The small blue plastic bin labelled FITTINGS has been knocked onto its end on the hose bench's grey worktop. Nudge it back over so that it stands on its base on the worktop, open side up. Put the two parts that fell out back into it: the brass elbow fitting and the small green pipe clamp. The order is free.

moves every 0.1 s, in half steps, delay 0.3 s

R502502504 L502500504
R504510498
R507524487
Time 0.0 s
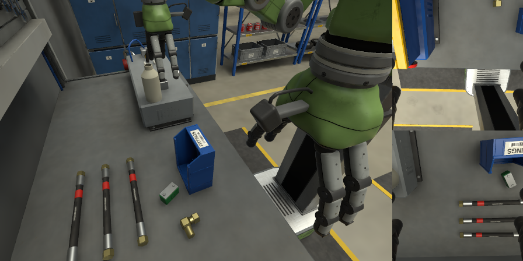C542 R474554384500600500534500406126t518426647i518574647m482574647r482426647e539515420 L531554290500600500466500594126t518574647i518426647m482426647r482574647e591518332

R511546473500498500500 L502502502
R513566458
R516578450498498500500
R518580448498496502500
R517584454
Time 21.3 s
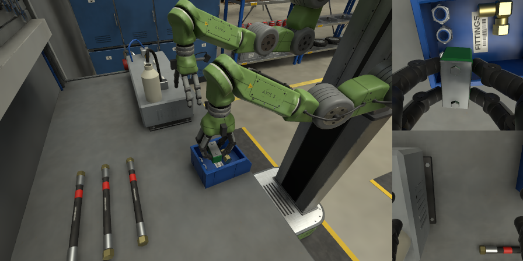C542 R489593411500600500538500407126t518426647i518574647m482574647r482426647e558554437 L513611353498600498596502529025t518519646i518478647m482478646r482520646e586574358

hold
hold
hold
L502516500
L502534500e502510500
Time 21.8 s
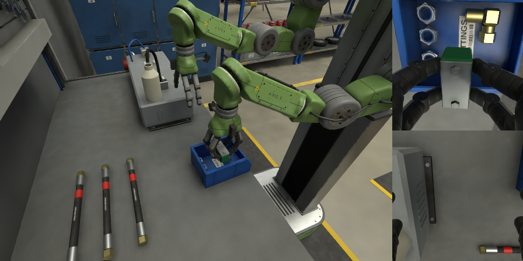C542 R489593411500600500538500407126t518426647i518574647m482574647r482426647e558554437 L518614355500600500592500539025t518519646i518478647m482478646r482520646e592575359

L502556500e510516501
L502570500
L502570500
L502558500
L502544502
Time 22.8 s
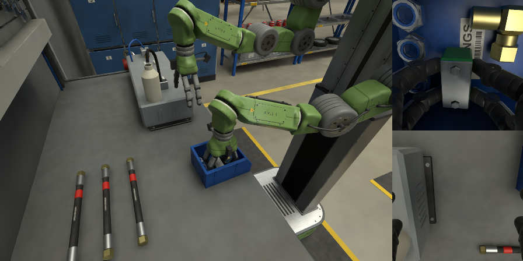C542 R489593411500600500538500407126t518426647i518574647m482574647r482426647e558554437 L518635355500600500592500539025t518519646i518478647m482478646r482520646e594582359

hold
Lt500493498i500511497m500510497r500491497
L502494500t500498499i500504499m500503499r500497499
L502476500t500501500i500499500m500499500r500501500
L502452500t500501500i500499500r500501500
L502424502t500502500i500498500m500498500r500502500
L502408502t500502500i500498500m500498500r500502500
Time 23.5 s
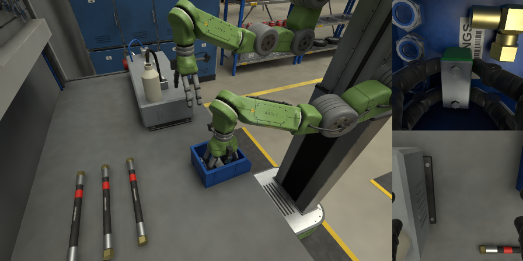C542 R489593411500600500538500407126t518426647i518574647m482574647r482426647e558554437 L518634355500600500592500539026t518520647i518478647m482478646r482521647e595583359

L500416500t500506500i500495500m500495500r500506500
L502438500i500496500m500496500r500505500
L502468500m500498500
hold
hold
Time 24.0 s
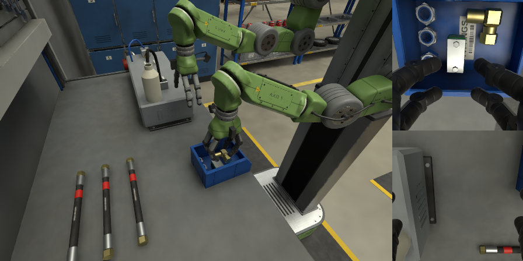C542 R489593411500600500538500407126t518426647i518574647m482574647r482426647e558554437 L518614355499600500592501539035t518525647i518474647m482474647r482525647e593574359

L502500500
L502498500t500502500i500498499m500498500r500503500
L504482500t500508500i500492499m500492500r500508500
L503460494t500513500i500487500m500486500r500513500
L509442473t500517500i500483500m500483500r500517500
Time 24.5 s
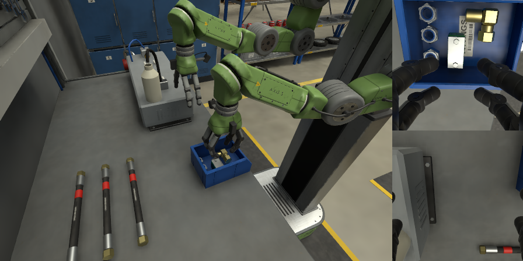C542 R489593411500600500538500407126t518426647i518574647m482574647r482426647e558554437 L518611355500600500592500539040t518528647i518472647m482473647r482527647e592571359

L514432450t500518500i500482500m500481500r500519500
L522442427t500518500i500481500m500481500r500519500
L526456410t500518500i500481500m500481500r500519500
L525466406t500518500i500481500m500481500r500519500
L524468409t500517499i500482499m500482499r500518499
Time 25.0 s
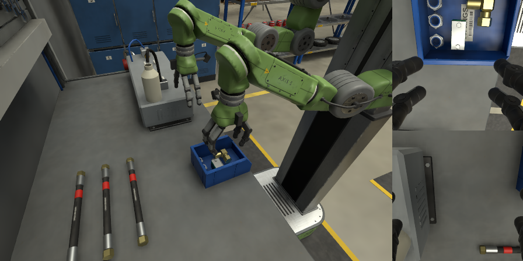C542 R489593411500600500538500407126t518426647i518574647m482574647r482426647e558554437 L520598348500600500592501538080t518548647i518453647m482453647r482547647e592564357

Re498500498 L520476427e503466473
L516482450t500507500
L509492477t500502500
L505498493
Lt500499500
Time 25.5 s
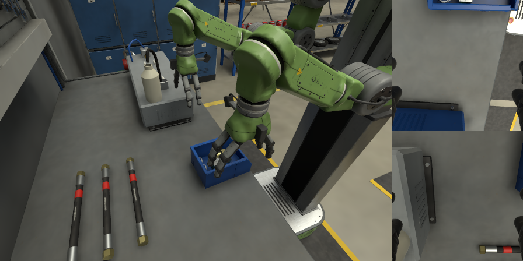C542 R489593410500600500538500407126t518426647i518574647m482574647r482426647e558554437 L525589325500600500592500539126t518573646i518427646m482427646r482573646e594555348

hold
hold
hold
L502502502
hold
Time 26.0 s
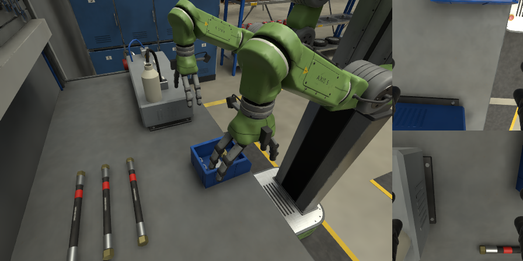C542 R489593411500600500538500407126t518426647i518574647m482574647r482426647e558554437 L526588323500600500592500539126t518574647i518426646m482426646r482574646e595553347

hold
hold
hold
hold
hold
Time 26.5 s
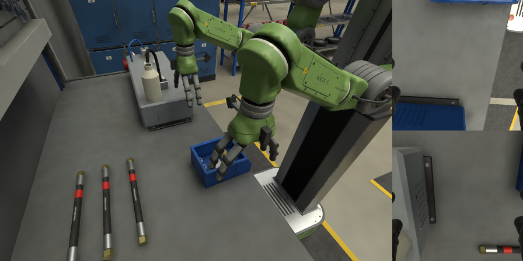C542 R489593410500600500538500407126t518426647i518574647m482574647r482426647e558554437 L526588323500600500592500539126t518574647i518426646m482426646r482574646e595553347

done
